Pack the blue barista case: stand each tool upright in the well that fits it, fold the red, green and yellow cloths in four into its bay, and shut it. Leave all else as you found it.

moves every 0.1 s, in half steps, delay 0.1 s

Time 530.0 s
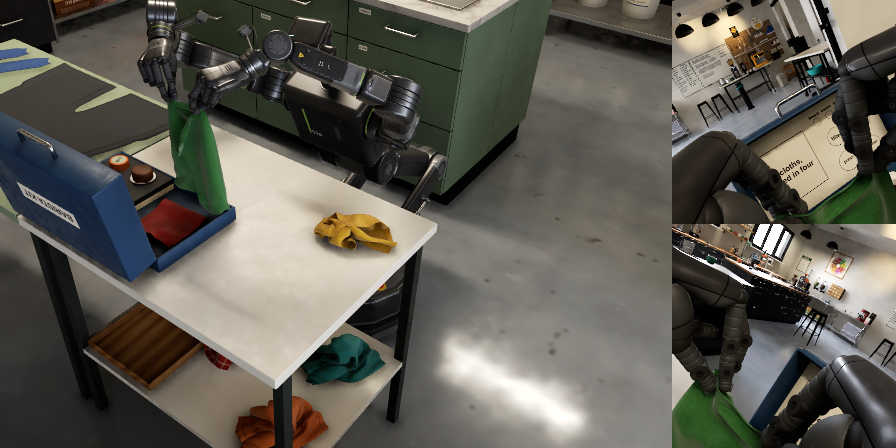C537 R408680607520587455491456411000t514541624i523546624m506550626r490543556l478542551e389696712 L426680594451587492568544558000t515461625i525450626m507447626r490457556l478458551e540678608

R502500501
hold
hold
hold
hold
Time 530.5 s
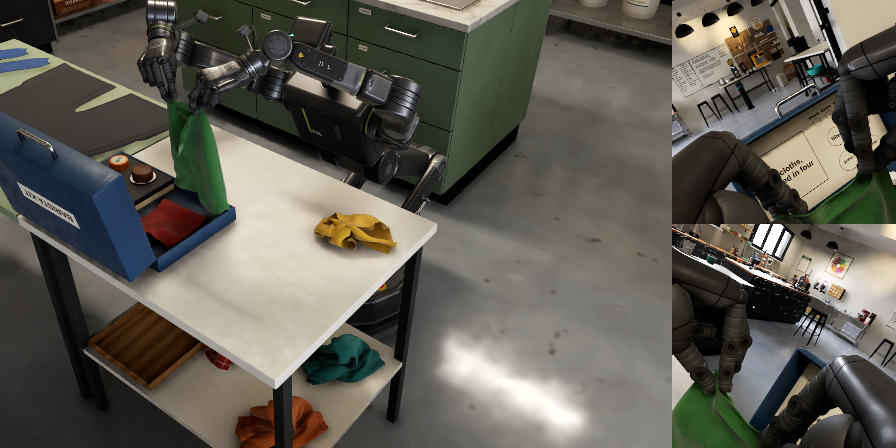C537 R408680607520587455491456411000t514541624i523546624m506550626r490543556l478542551e389696712 L426681594451587492568544558000t515461625i525450626m507447626r490457556l478458551e540678608

hold
hold
L502498501
hold
R501498498 L501498498
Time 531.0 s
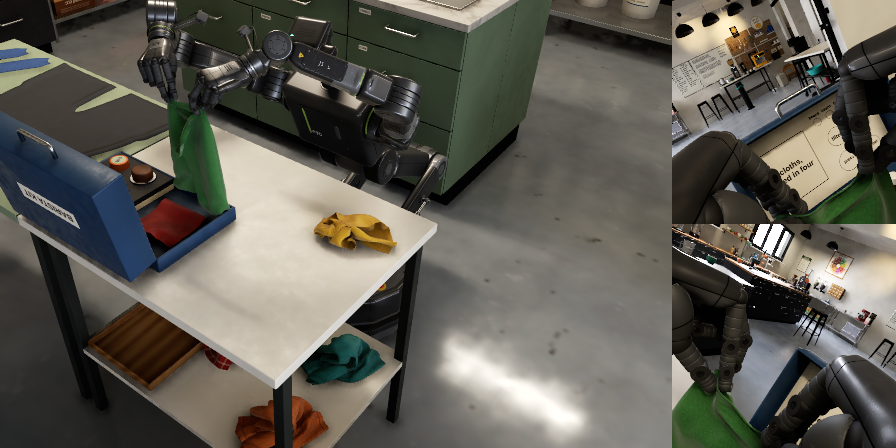C537 R408680607520587455491456411000t514541624i523546624m506550626r490543556l478542551e389696712 L426681594451587492568544558000t515461625i525450626m507447626r490457556l478458551e540678608

R494500492498500499500 L496500491499500502500
R487504482 L489502482e481518486
R479506471496500501500 L479506471497500503500e472528481
R474506461493500502500 L473508463495500503500
R471510458 L471510458496500505500
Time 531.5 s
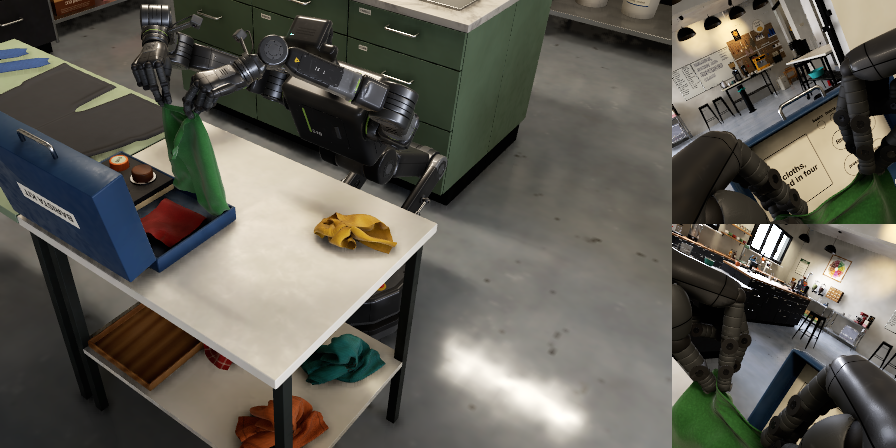C537 R404681602520586453491454412000t514541624i523546624m506550626r490543556l478542551e389697710 L422681589450586491568546558000t515461625i525450626m507447626r490457556l478458551e538681606

R472506461494500500500 L472504459496500505500
R474506461494500500500 L474506461496500505500
R472506461494500500500e512508466 L472506461494500505500
R470508460494500500500e514504467 L471508458494500505500
R470506460493500502500e516510461 L472508459496500505500
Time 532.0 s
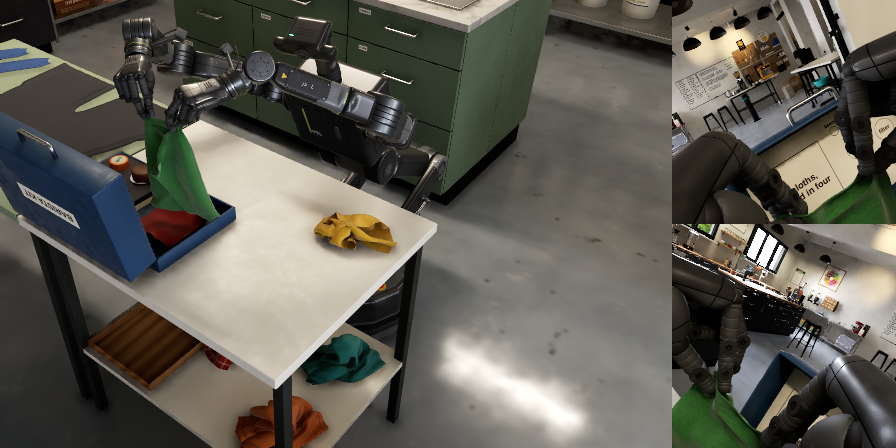C537 R397684591520584449491450414000t514541624i523546624m506550626r490543556l478542551e391699701 L414684578447584488566550556000t515461625i525450626m507447626r490457556l478458551e530686604

R470508460493500502500e519510457 L472508461496500505500
R472506459e526510453 L472506461496500505500
R472506461494502500500e529508450 L472506459496500505500
R475506464494500500500e529506450 L476506462496500505500
R479504471 L479504471
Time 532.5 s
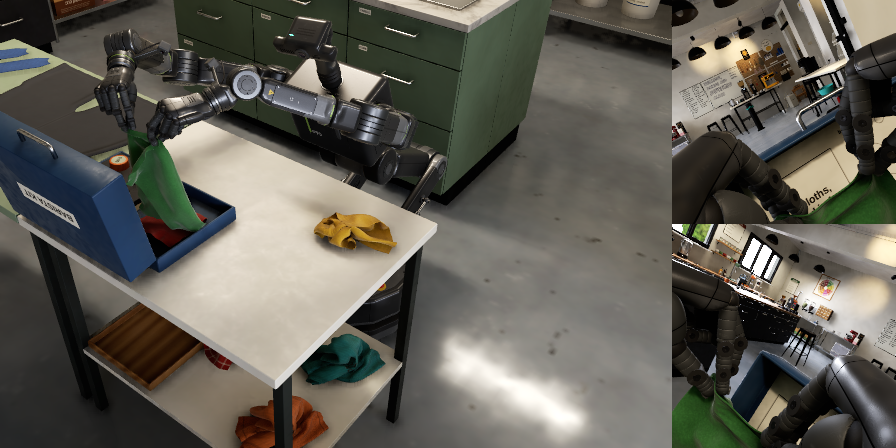C537 R388686580519582445492446416000t514541624i523546624m506550626r490543556l478542551e396701691 L406686567444581486564554554000t515461625i525450626m507447626r490457556l478458551e521691604

R487504480498500501500 L487502482497498503500
R494500492498502501500 L494498492
hold
hold
hold
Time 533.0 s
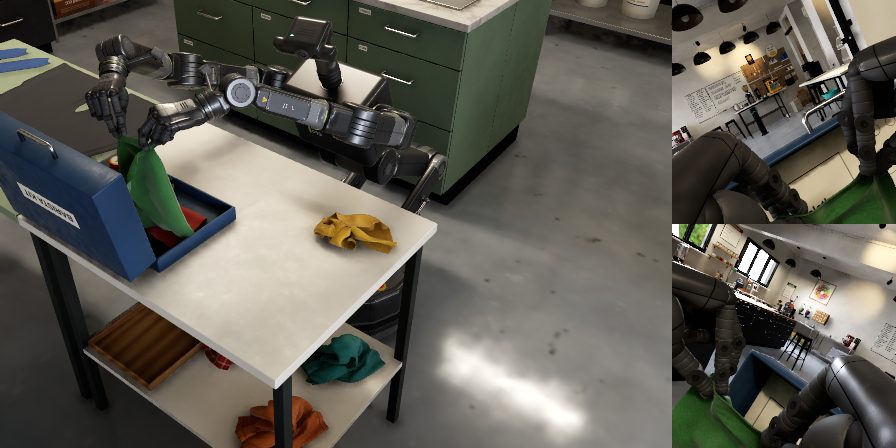C537 R385687576519581444492444417000t514541624i523546624m506550626r490543556l478542551e400701686 L403687563442580485563556554000t515461625i525450626m507447626r490457556l478458551e517693604

hold
hold
R505498504 L504498501
L506498502
R505500504
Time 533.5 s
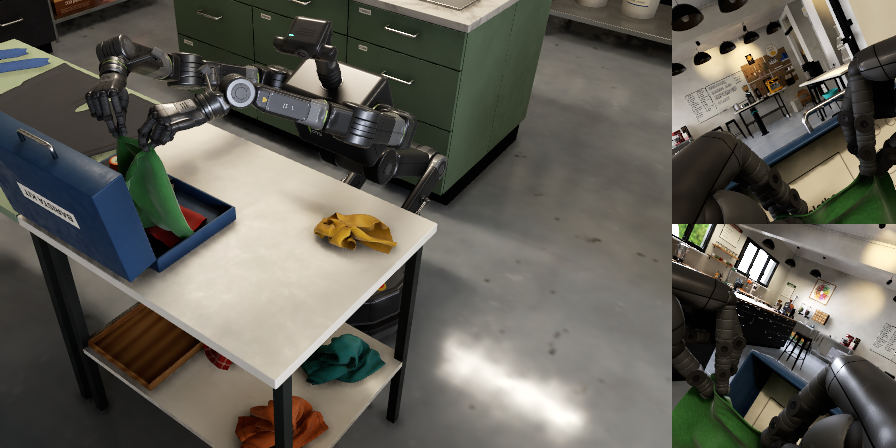C537 R386687576519581444492444417000t514541624i523546624m506550626r490543556l478542551e400701686 L404687563442580485563556554000t515461625i525450626m507447626r490457556l478458551e517693604

hold
hold
hold
hold
hold
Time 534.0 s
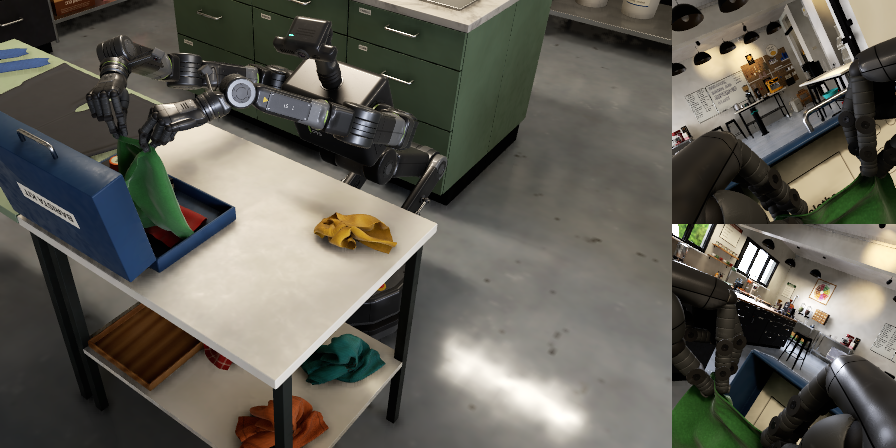C537 R386687576519581444492444417000t514541624i523546624m506550626r490543556l478542551e400701686 L404687563442580485563556554000t515461625i525450626m507447626r490457556l478458551e517693604

hold
hold
hold
hold
hold
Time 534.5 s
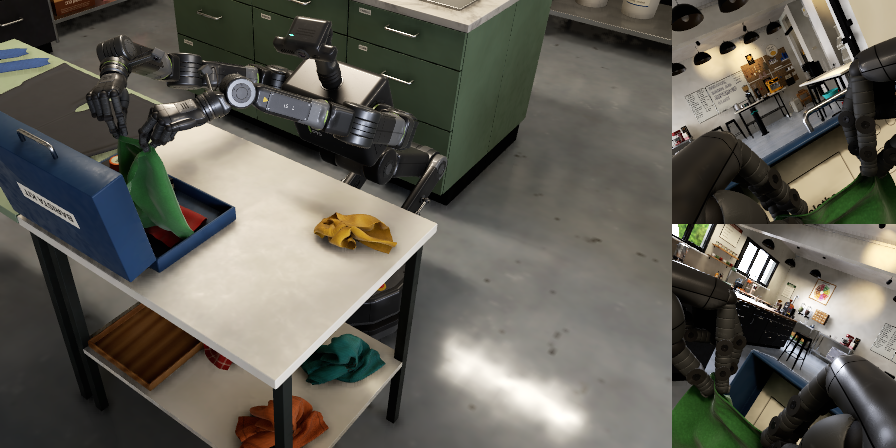C537 R386687576519581444492444417000t514541624i523546624m506550626r490543556l478542551e400701686 L404687563442580485563556554000t515461625i525450626m507447626r490457556l478458551e517693604

hold
hold
hold
hold
hold
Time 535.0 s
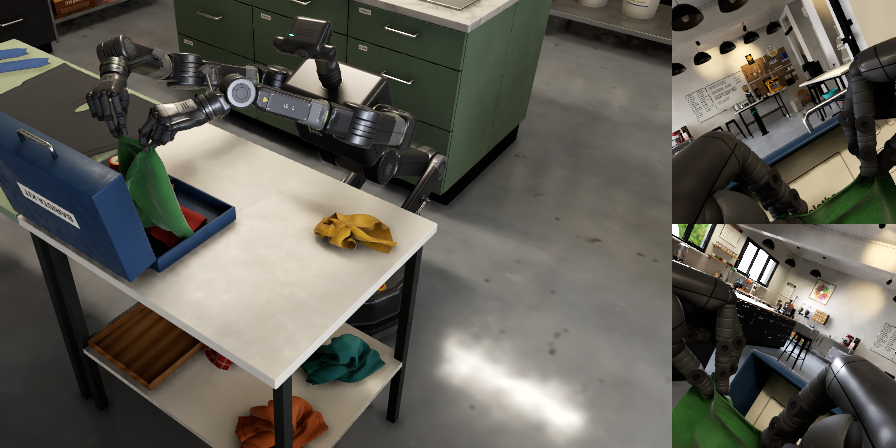C537 R386687576519581444492444417000t514541624i523546624m506550626r490543556l478542551e400701686 L404687563442580485563556554000t515461625i525450626m507447626r490457556l478458551e517693604

hold
hold
hold
R503502503 L503502503
R503508503 L502508501
R501514502 L502514501
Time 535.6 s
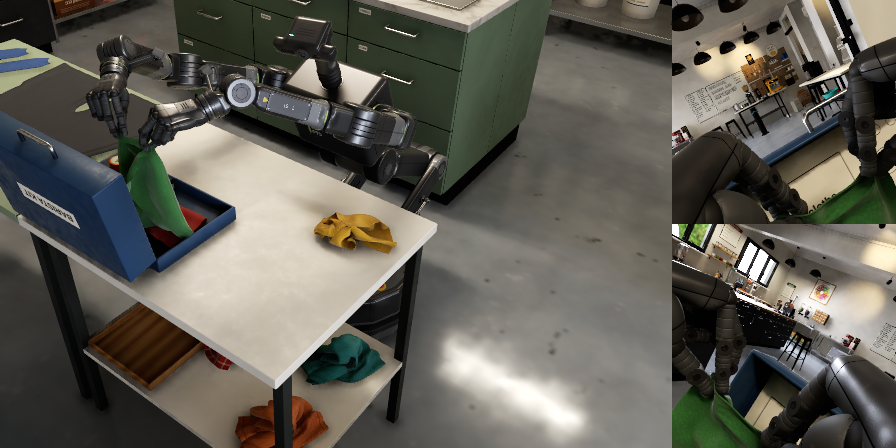C537 R386687576519581444492444417000t514541624i523546624m506550626r490543556l478542551e400702686 L404687563442580485563556554000t515461625i525450626m507447626r490457556l478458551e517693604

R503518503 L503518503501502498500
R509518511502500501500 L509516513
R515516521504500499500 L517516521503500497500
R519512526506500500500 L520512525503500497500
R521512527506500500500 L520512525503500497500e520494495
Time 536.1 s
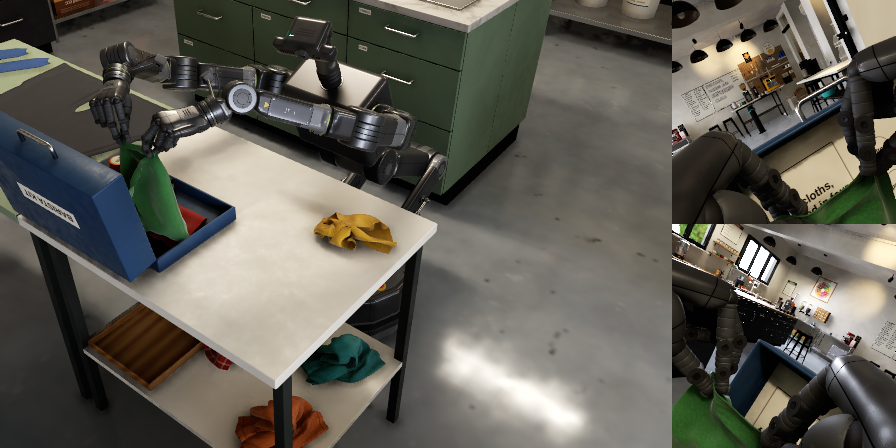C537 R387692578519581445491445417000t514541624i523546624m506550626r490543556l478542551e395705690 L405692565443581486564554554000t515461625i525450626m507447626r490457556l478458551e520694602

R520514525504498499500 L518514524504500495500
R519514522504498499500t502511496i499495498 L518516524504500495500
R518514524506500500500t502510496i499496498 L520516525504500495500
R520518525508500500500e489502524 L520516525506500495500
R522520525509500498500t502510497e489502522 L520520525506500493500
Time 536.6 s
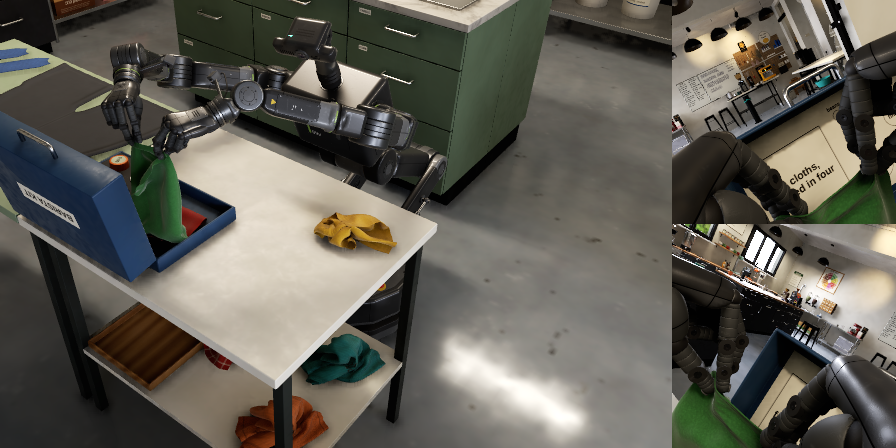C537 R391696584519584449491450414000t514541624i524545624m506550626r490543556l478542551e390707697 L409696571446584488566550556000t515461625i525450626m507447626r490457556l478458551e527692601

R520524525509500498500e489504522 L518524524506500493500
R518528524509500498500 L518528524506500493500
R518528524511500499500 L518528524506500493500
R520526525511500499500 L520528525507500492500
R520524525511498499500 L519526526507500492500
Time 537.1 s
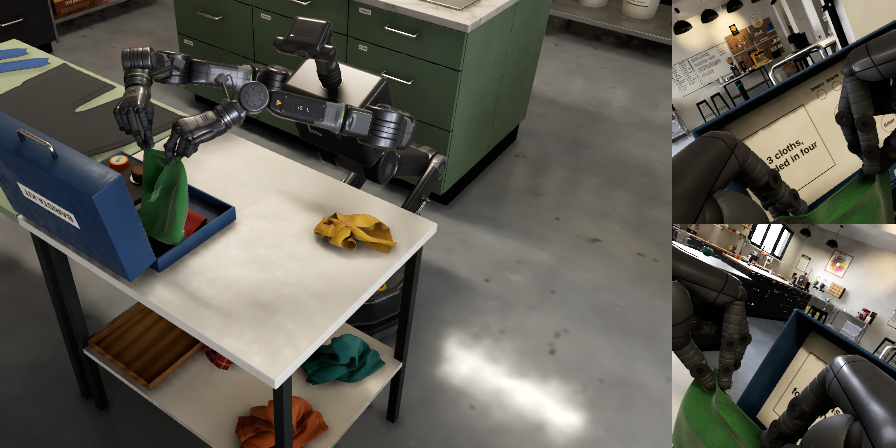C537 R396703590520587456491457410000t514541624i523545624m506550626r490543556l478542551e387707703 L414703577451587492568544559000t515461625i525450626m507447626r490457556l478458551e531692599

R520526525511498499500 L520526525507500492500
R519528522509500498500 L518526524506500493500
R521528523508500500500 L518528524506500493500
R518526524508500500500 L518528524507500492500e509500498
R520526525511500499500 L518526524507502492500
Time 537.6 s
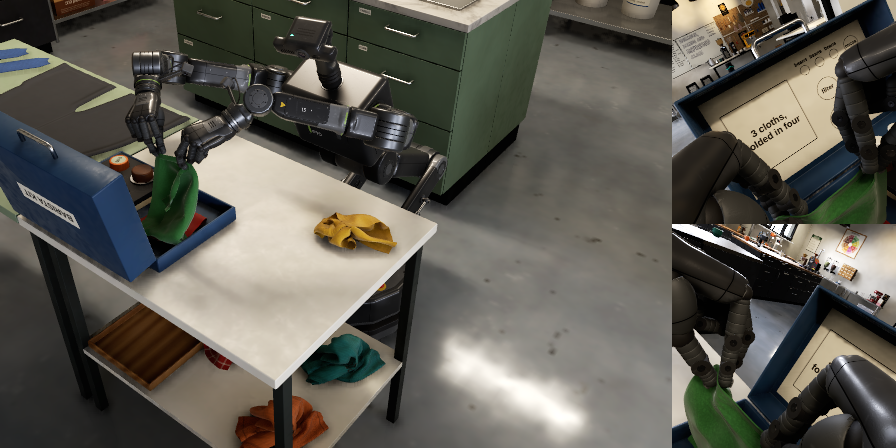C537 R400711596521590463491464407000t514541624i523545624m506550626r490543556l478542551e385709708 L418711583457590497571536561000t515461625i525450626m507447626r490457556l478458551e535693598

R520526525511500499500 L517524526506502493500
R520528525511500499500 L518528524506500493500
R518528524511500499500 L518528524507500492500
R518528524511500499500 L518526524507500492500
R520526525509500498500 L519526526507500492500
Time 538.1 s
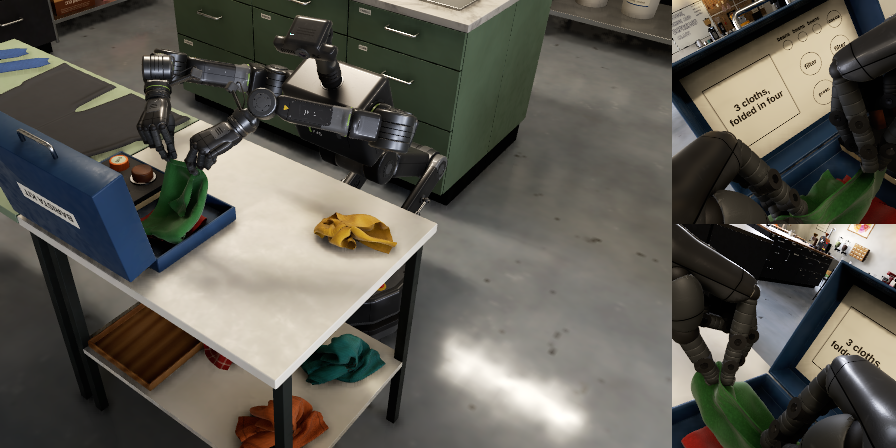C537 R405718602521593471490473404000t514541624i523545624m506550626r490543556l478542551e383710711 L423718589463593503573527562000t515461625i525450626m507447626r490457556l478458551e537693598

R521526523509500498500e497500512 L520528525506500493500
R520526525511500499500 L520526525506500493500e504500499
R518520524510500501500 L518520524506500493500
R520512525508498500500 L519512526504500493500
R522514525509498498500 L520514525504500493500
